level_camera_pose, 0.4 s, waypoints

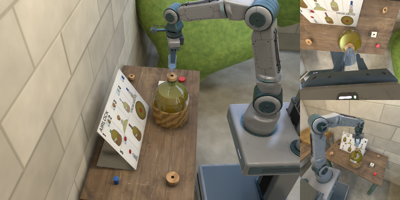R 87 855 1152, 0 100 1, -2 -1 100, 38. Base. Camera 1952, -1 70 72, 100 2 0
R522714538500600501498499600038 B500500500

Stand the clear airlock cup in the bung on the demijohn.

R522715537500600501498499600034
